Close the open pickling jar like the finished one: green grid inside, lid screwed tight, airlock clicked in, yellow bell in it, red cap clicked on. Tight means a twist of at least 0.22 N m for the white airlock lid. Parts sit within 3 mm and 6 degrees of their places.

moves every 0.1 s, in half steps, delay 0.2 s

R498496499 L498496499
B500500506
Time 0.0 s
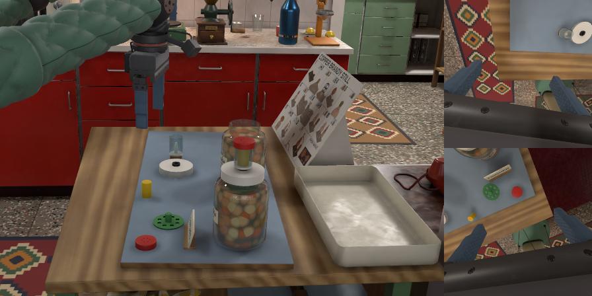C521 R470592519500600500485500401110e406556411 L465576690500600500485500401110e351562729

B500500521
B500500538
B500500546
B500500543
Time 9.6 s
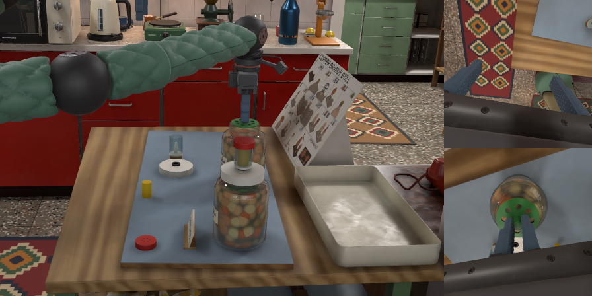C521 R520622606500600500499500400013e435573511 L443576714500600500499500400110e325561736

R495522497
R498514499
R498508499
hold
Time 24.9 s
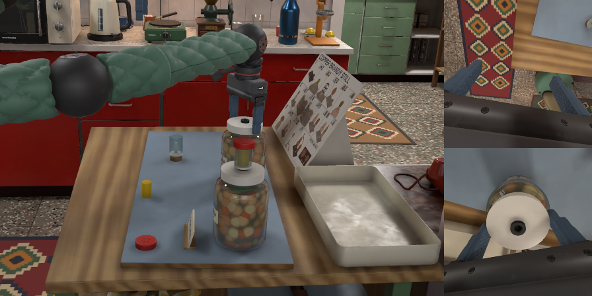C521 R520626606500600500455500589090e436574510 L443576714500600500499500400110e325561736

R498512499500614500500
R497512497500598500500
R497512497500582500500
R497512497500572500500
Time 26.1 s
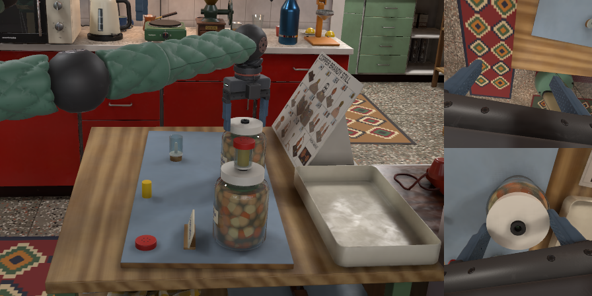C521 R521626606500600500592500539090e435572511 L443576714500600500499500400110e325561736

R497504497
R497498497500504500520
hold
R497496497
hold
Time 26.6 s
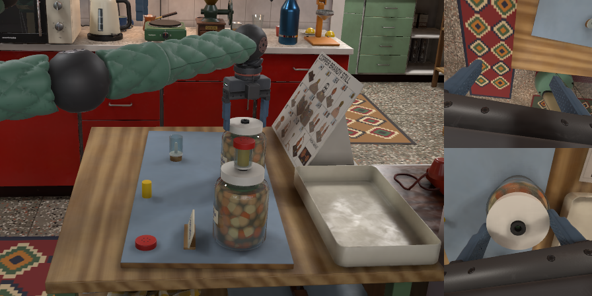C521 R521626606500600500594500535094e435572511 L443576714500600500499500400110e325561736

R495492497502496500500
R495480497502472500500
R497466497500446500500
R494456499500434500500
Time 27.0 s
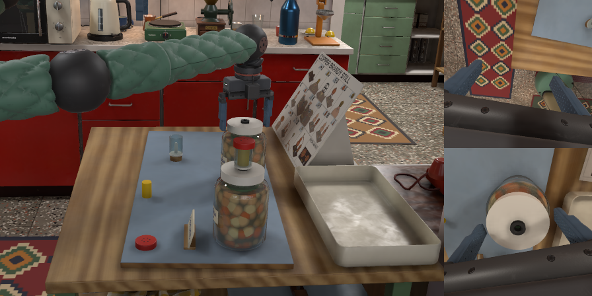C521 R521626606500600500594500535110e435572510 L443576714500600500499500400110e325561736

R485456506500430500460
R464470521500430500460
R441488539500432500460
R426506553500432500465
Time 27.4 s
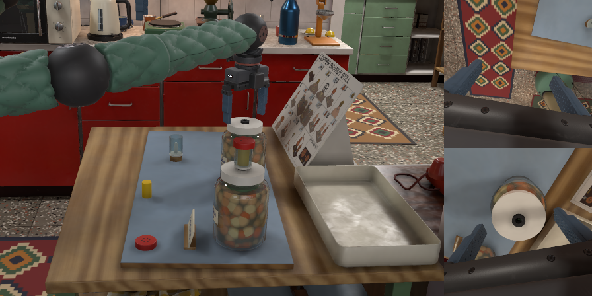C521 R520619607500600500570500571110e435569510 L443576714500600500499500400110e325561736

R419516557500432500500
R414528560500430500500
R414532560502430500500
R417536557502432500500
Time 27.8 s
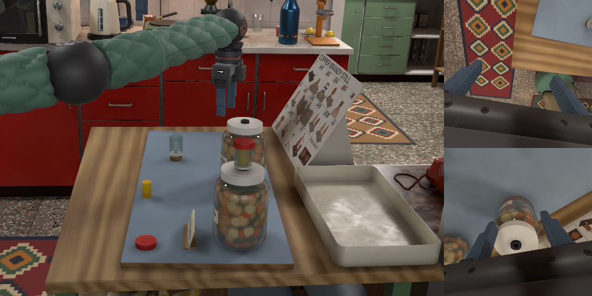C521 R506619617500600500528500596066e435568511 L443576714500600500499500400110e325561736

R419538555500432500500
R420542554500430500500
R422548554500430502500
R437548544500430502500
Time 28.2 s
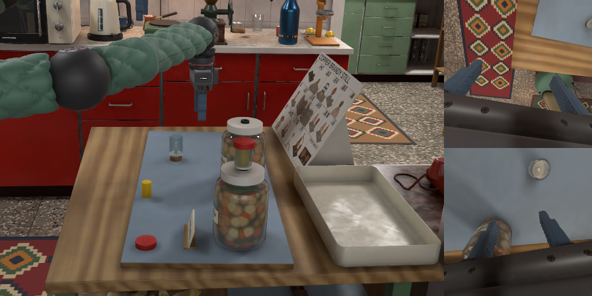C521 R489627629501600500479500598066e435572513 L443576714500600500499500400110e325561736

R452544532500432500500
R470534520500430500500
R485522506502436500500
R494508499502460500500
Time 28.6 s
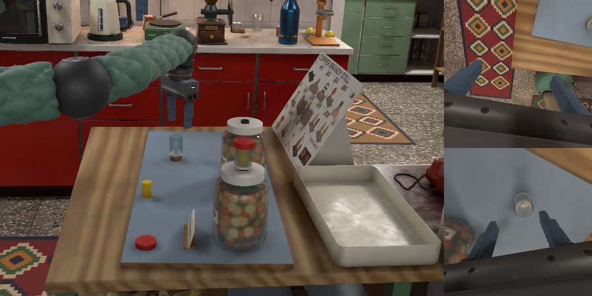C521 R476638639500600500433500575066e434578519 L443576714500600500499500400110e325561736

R497500497500484500500
R498496499
hold
R498500499
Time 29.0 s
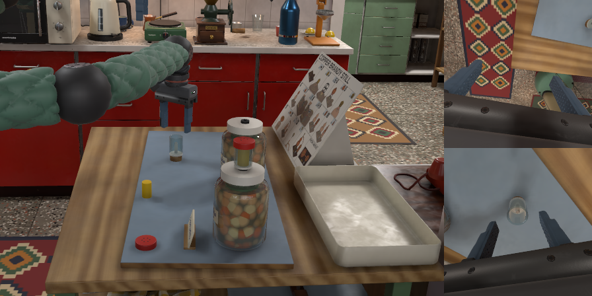C521 R475641640500600500414500551066e434580519 L443576714500600500499500400110e325561736

R500510498
R499522496
R499536496
R498542499
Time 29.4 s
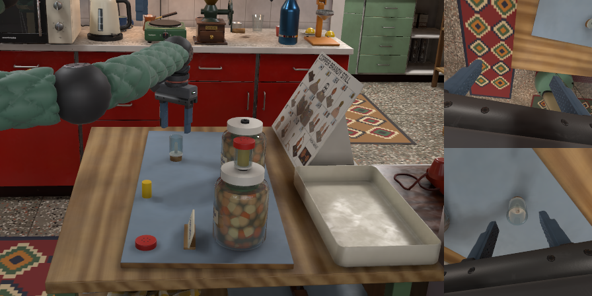C521 R475642640500600500414500551066e434581519 L443576714500600500499500400110e325561736

R498542499
R498536499
R498524499
R498512499
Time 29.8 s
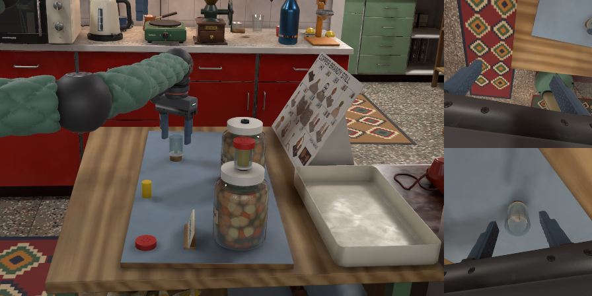C521 R475651640500600500414500551066e434586520 L443576714500600500499500400110e325561736

hold
R497498497
R498498499500500500460
R498498499500500500460
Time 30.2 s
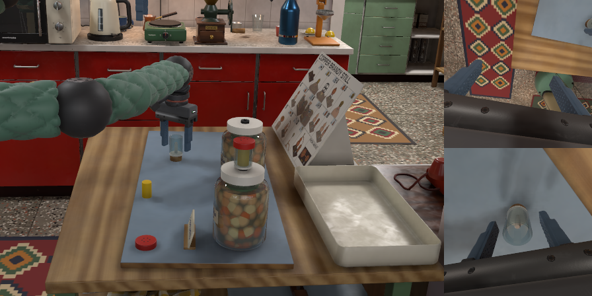C521 R475655640500600500414500551066e434588520 L443576714500600500499500400110e325561736

R498496499500500500460
R497496497502500500460
R497496497502500500462
hold
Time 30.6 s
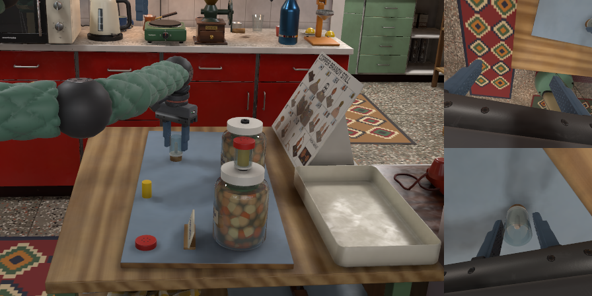C521 R475655640500600500414500551038e434588520 L443576714500600500499500400110e325561736

hold
hold
R498478499500484500500
R500454498500466500500
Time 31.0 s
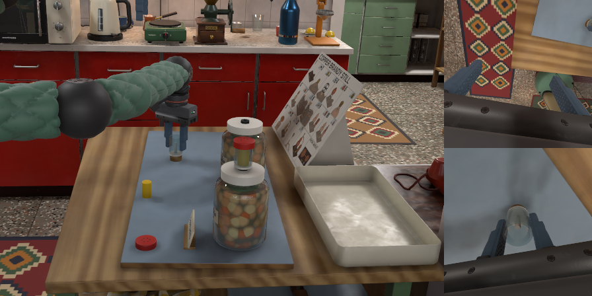C521 R475655640500600500414500551037e434588519 L443576714500600500499500400110e325561736

R504420493500456500500
R513400487500456500500
R527392475500458500500
R538394468500458500500
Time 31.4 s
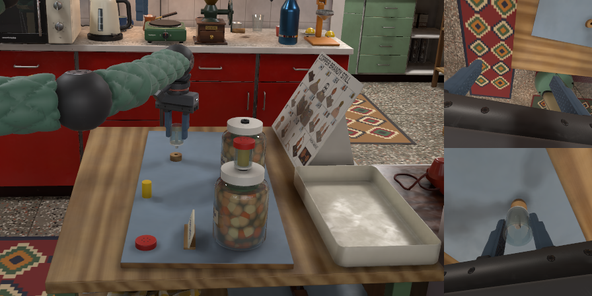C521 R476644640500600500404500529037e434584519 L443576714500600500499500400110e325561736

R552400459500456500500
R559410453500456500500
R565422447500458500500
R572426441500458500500
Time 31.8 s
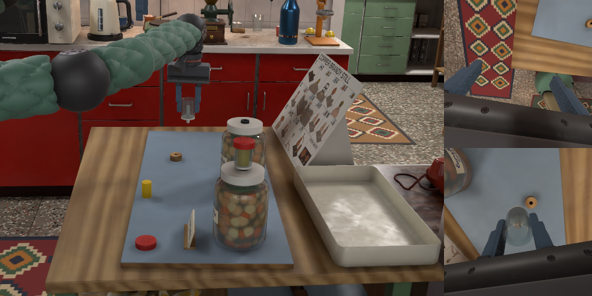C521 R485623633500600500400500499037e434573516 L443576714500600500499500400110e325561736

R576438439500458498500
R581446435500456498500
R583458433500456498500
R584472432500456500500
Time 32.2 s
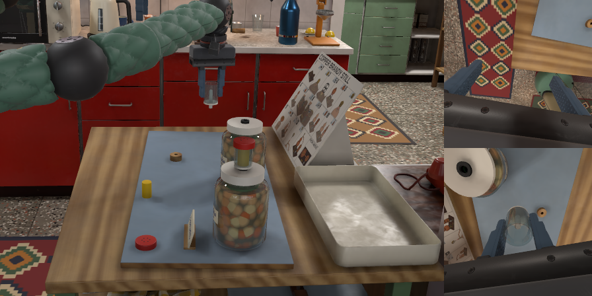C521 R500610621500600500405500469037e434567513 L443576714500600500499500400110e325561736

R574496439500458500500
R556518451500458498500
R530526472500458498500
R513524485500458498500
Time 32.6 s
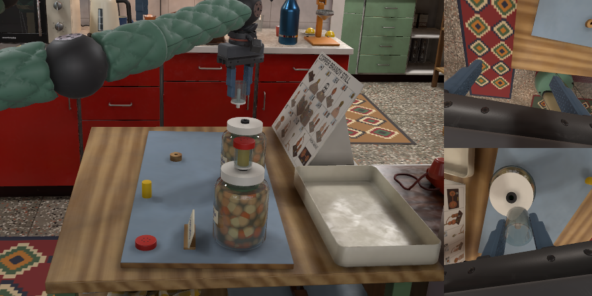C521 R517607608499600500419499441037e434566513 L443576714500600500499500400110e325561736

R499514496500474500500
hold
hold
hold
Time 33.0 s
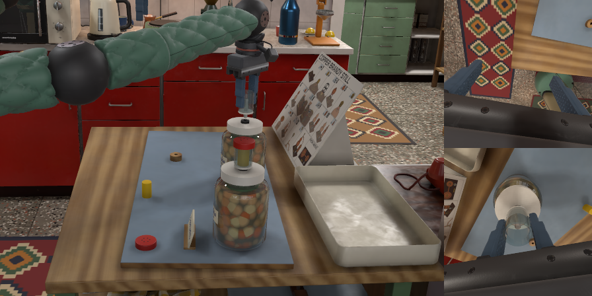C521 R520611606500600500435499424037e435569512 L443576714500600500499500400110e324561736

hold
hold
R495496497
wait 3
R497500497
R497504497
R495508497
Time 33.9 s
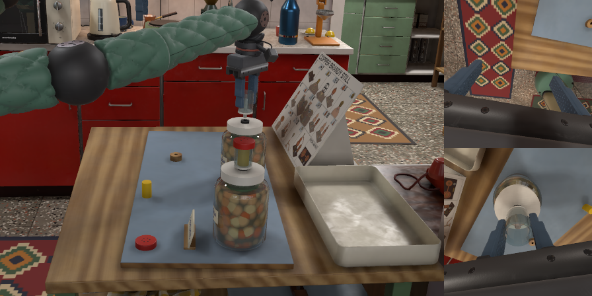C521 R520611606500600500435499424037e434569512 L443576714500600500499500400110e325561736

R495508497
R497508497
R497508497
R497508497
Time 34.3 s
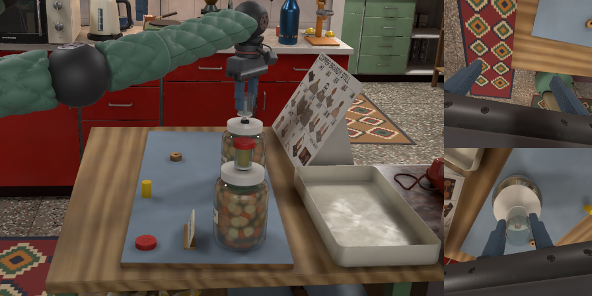C521 R520613606500600500435499424037e435570511 L443576714500600500499500400110e325561736

R495510497
R495510497
R495510497
R495508497
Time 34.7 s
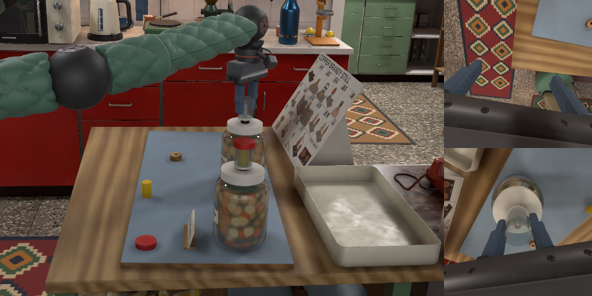C521 R520615606500600500435500424037e435571511 L443576714500600500499500400110e325561736

R495512497
R495518497
R497522497
R497528497
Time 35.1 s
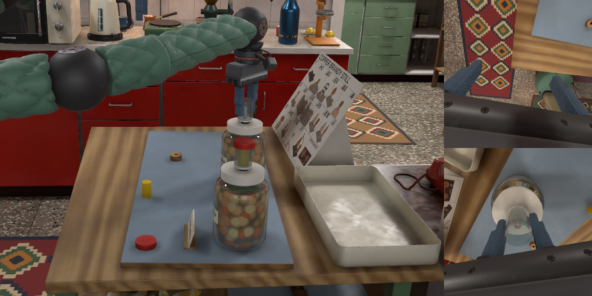C521 R520616606500600500435500424037e435571511 L443576714500600500499500400110e325561736

R497498497500500500500
hold
hold
hold
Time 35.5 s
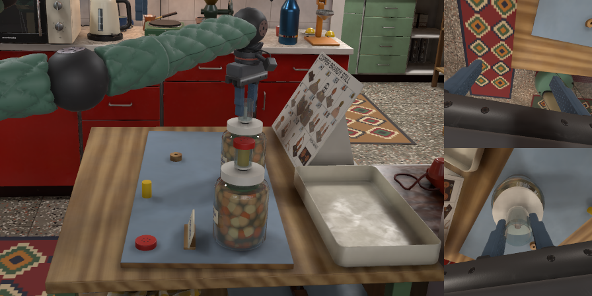C521 R520617606501600500435500424037e435572511 L443576714500600500499500400110e325561736

hold
L495496497
R495496497
R495492497
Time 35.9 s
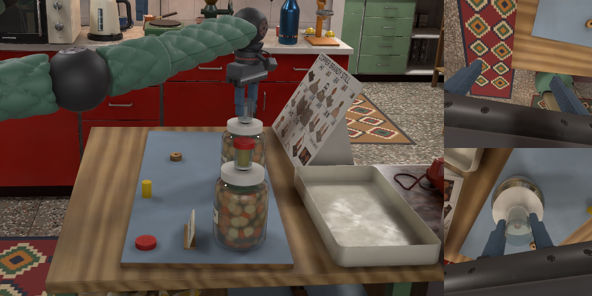C521 R520617606500600500435500424037e435571511 L443576714500600500499500400110e325561736

R495490497
hold
hold
R495496497
hold
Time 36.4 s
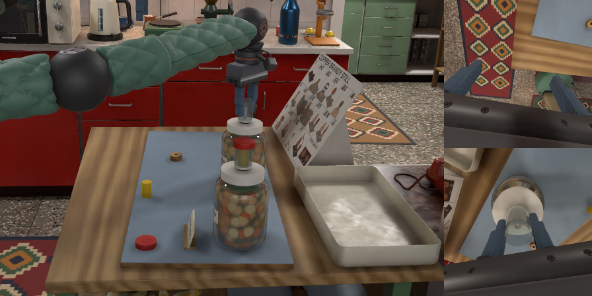C521 R520617606500600500435500424037e435571510 L443576714500600500499500400110e324561736

hold
R495496497
hold
hold
hold
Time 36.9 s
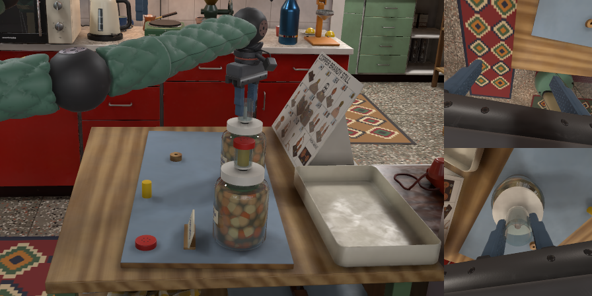C521 R520616606501600500435500424037e435571510 L443576714500600500499500400110e324561736

hold
R495496497500500500525
hold
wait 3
R498484499500496500500
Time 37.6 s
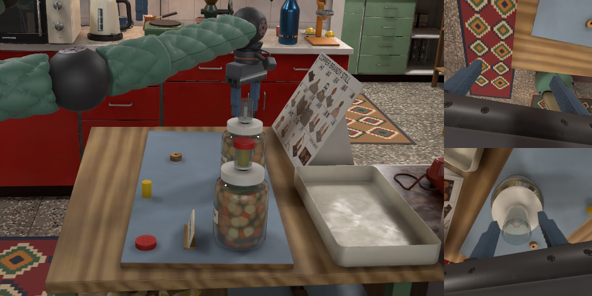C521 R520616606501600500435500424062e435571510 L443576714500600500499500400110e324561736

R497464497500490502500
R495442497500486500500
R490430494500486500486
R474436488500486500500
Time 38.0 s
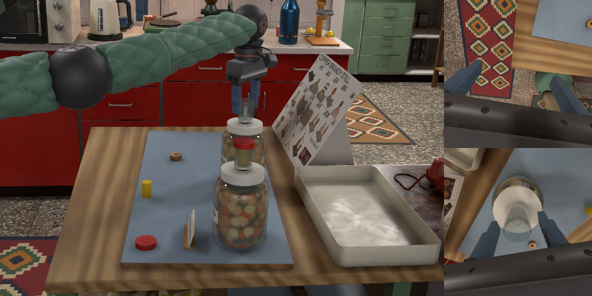C521 R520613606500600500437500422062e435570511 L443576714500600500499500400110e324561736

R453460476500486500500
R432488465502486500500
R414512457502486500500
R403530456500486502500
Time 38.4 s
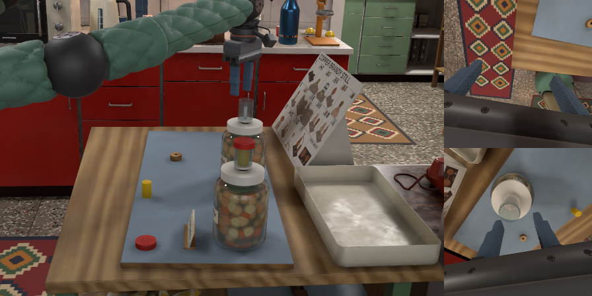C521 R515602604500600500446500416048e435564506 L443576714500600500499500400110e325561736

R401540458500486502500
R406548461500486502500
R410554460500486502500
R413558461499486502500
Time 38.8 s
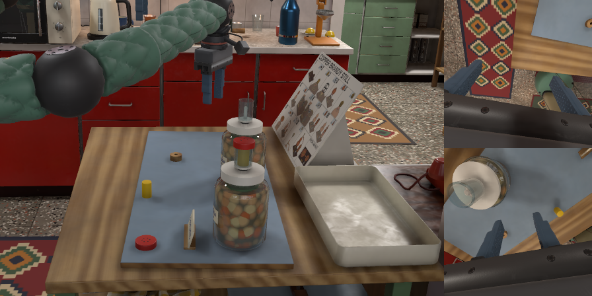C521 R497607596501600500455501411048e437566484 L443576713500600500499500400110e324561736

R414562461499486502500
R419568464500486502500
R424574465500486502500
R427580468500486500500
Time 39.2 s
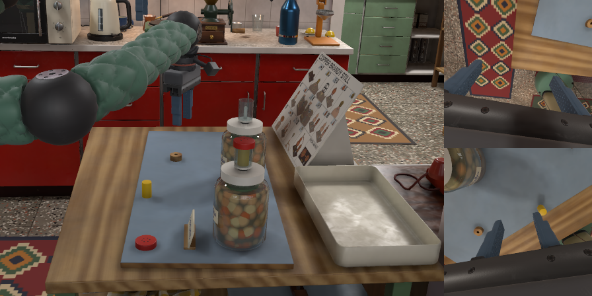C521 R479619588501600500464500407048e437573468 L443576714500600500499500400110e324561736

R435582470500486500500
R449580477500486502500
R465570484500486502500
R479552491500486500500
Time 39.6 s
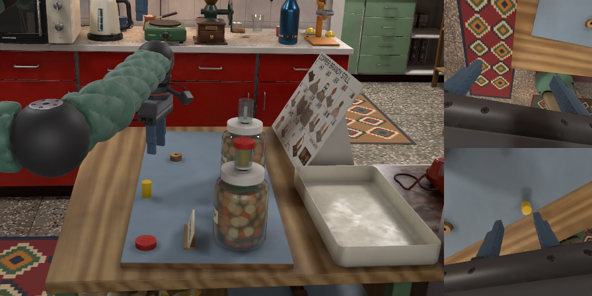C521 R465636581501600500474500404048e436582457 L443576714500600500499500400110e325561736

R490534494500488500500
R496514499500492500500
R498504499
hold
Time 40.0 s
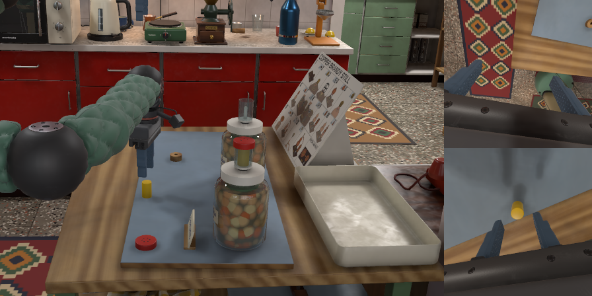C521 R460648579500600500483500401048e436589455 L443576714500600500499500400110e325561736

hold
hold
hold
R500496498
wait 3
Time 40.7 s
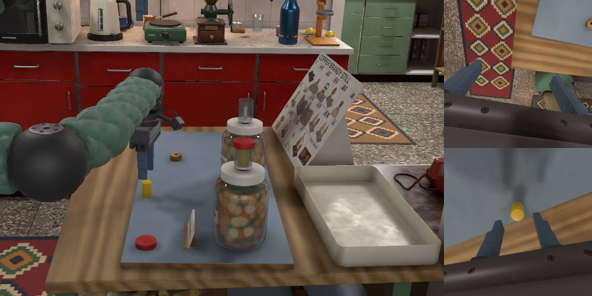C521 R461649579500600500485500401048e436589455 L443576714500600500499500400110e325561736

R500508498
R500518500
R500526500
R500524498
R499518496
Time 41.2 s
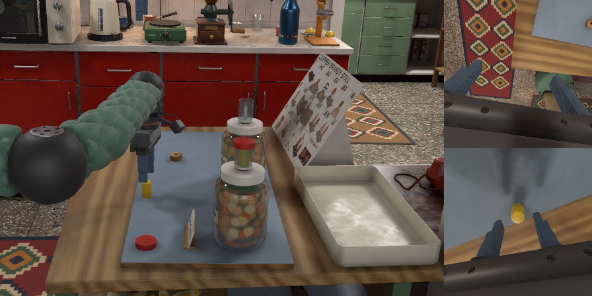C521 R461651579500600500485500401048e436590455 L443576714500600500499500400110e325561736

R498510499
R498504499
hold
hold
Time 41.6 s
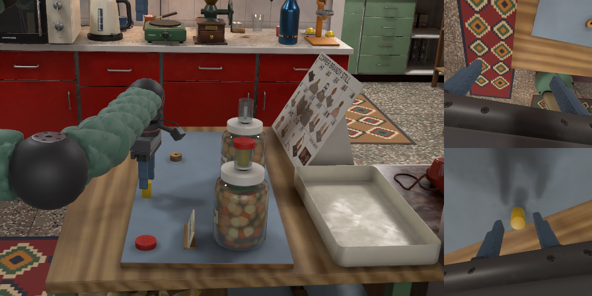C521 R461655579500600500485500401048e436592455 L443576714500600500499500400110e325561736

R498496499500500500469
hold
hold
hold
hold
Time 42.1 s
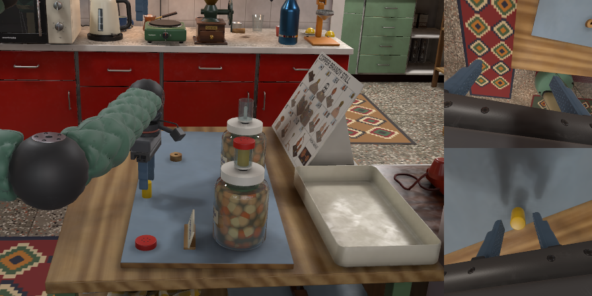C521 R461655579500600500485500401037e436593455 L443576714500600500499500400110e325561736

hold
hold
R498498499500500500490
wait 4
R500478498
R502456500
R511424503e504462517 Le509490496
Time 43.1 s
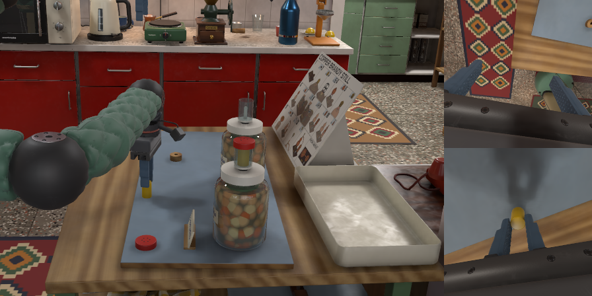C521 R461655579500600500485500401023e436593455 L443576714500600500499500400110e325561736

R523402509e505448528
R537388516
R548394521
R558402525
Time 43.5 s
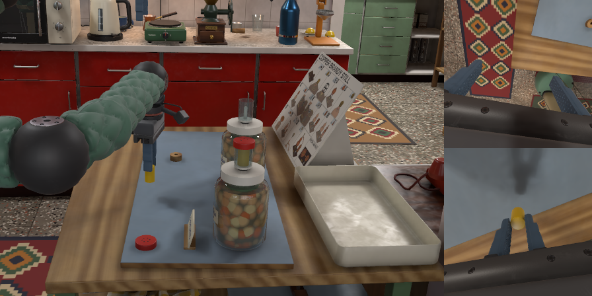C521 R464642580500600500485500401023e436585457 L443576714500600500499500400110e324561736

R562408526
R567412529
R573414532
R578420535
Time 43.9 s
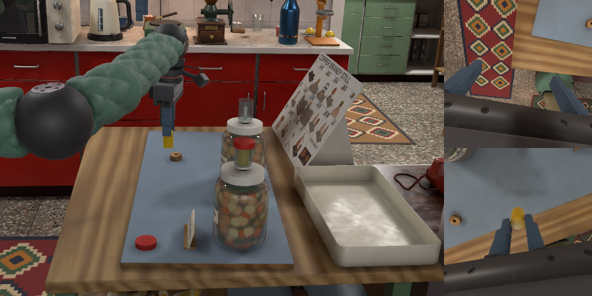C521 R475622586499600500485500401023e437575465 L443576714500600500499500400110e325561736

R581424536
R585430537
R587436537
R592444540
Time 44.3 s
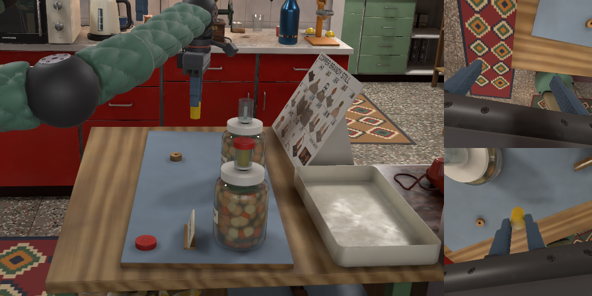C521 R492605593499600500485500401023e437566479 L443576714500600500499500400110e325561736

R592456540
R583476536
R566498527
R538516513
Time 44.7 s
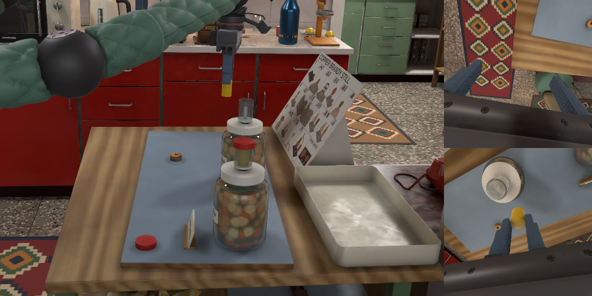C521 R511594602499600500485500401023e435561502 L443576714500600500499500400110e324561736

R517522502
R503514495
hold
hold
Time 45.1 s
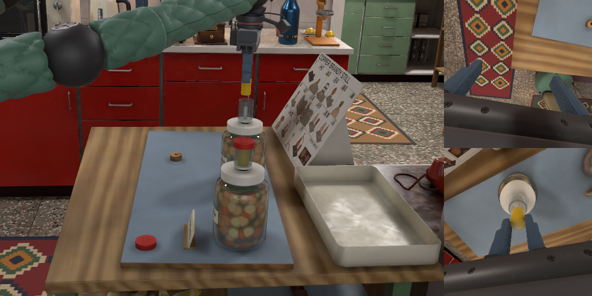C521 R520596606500600500485500401023e432562515 L443576714500600500499500400110e325561736

hold
R496510499
R495522497
R497532497
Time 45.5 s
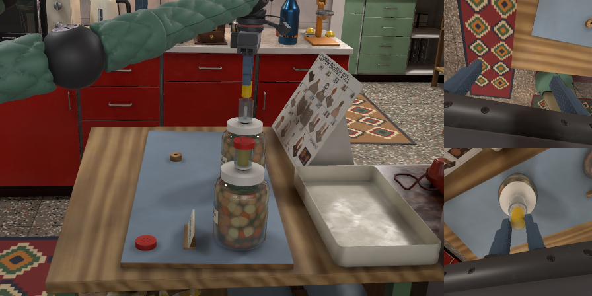C521 R521597606500600500485500401023e432562516 L443576714500600500499500400110e324561736

R497532497
R497530497
R495524497
R495514497
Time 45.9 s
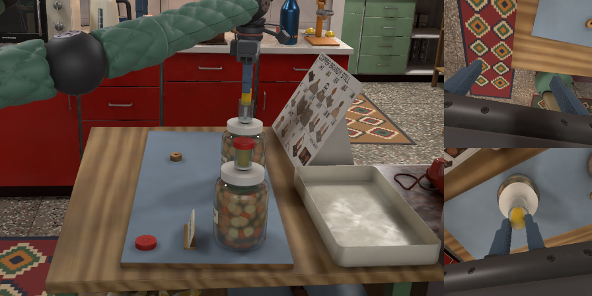C521 R521603606500600500485500401023e433565514 L443576714500600500499500400110e324561736

R495506497500500500510
R497500497500500500508
hold
R496498499
